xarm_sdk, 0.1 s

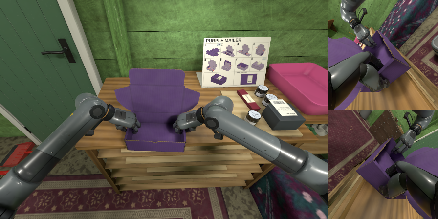R 530 -88 44, 29 -1 -96, 5 100 1, 5, tips 17 39 122, 25 62 123, 6 61 123, -14 43 55. L 526 153 55, 25 0 -97, -2 100 -1, 17, tips 17 -27 123, 25 -62 125, 6 -60 125, -13 -40 67. Base. Head 0 45. Camera 128 1 582, 71 0 -70, 0 -100 0
right.set_servo_cartesian([530.3, -87.8, 44.2, 179.4, 16.8, 177.1])
right.set_gripper_position(48)
right.move_thumb(16.8, 39.4, 121.7)
right.move_index(24.9, 61.6, 123.3)
right.move_middle(5.6, 61.0, 123.0)
right.move_ring(-13.6, 43.1, 55.2)
left.set_servo_cartesian([526.3, 152.8, 55.0, -179.4, 14.7, -178.5])
left.set_gripper_position(152)
left.move_thumb(16.8, -27.4, 123.4)
left.move_index(24.9, -62.0, 124.6)
left.move_middle(5.6, -60.1, 124.8)
left.move_ring(-13.1, -40.3, 66.9)
base.move(0.0, 0.0, 0.0)
head.move(0.1, 45.0)

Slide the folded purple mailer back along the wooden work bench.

right.set_servo_cartesian([528.8, -91.0, 27.3, 180.0, 15.3, 177.0])
right.set_gripper_position(0)
right.move_thumb(18.1, 47.1, 119.5)
right.move_index(24.9, 59.8, 122.7)
right.move_middle(5.6, 56.6, 121.7)
right.move_ring(-13.5, 42.6, 56.4)
left.set_servo_cartesian([528.6, 152.3, 53.8, -179.4, 14.5, -178.5])
left.set_gripper_position(82)
left.move_thumb(16.8, -31.4, 123.4)
left.move_index(24.9, -57.0, 124.6)
left.move_middle(5.6, -55.1, 124.8)
left.move_ring(-13.2, -40.2, 66.6)
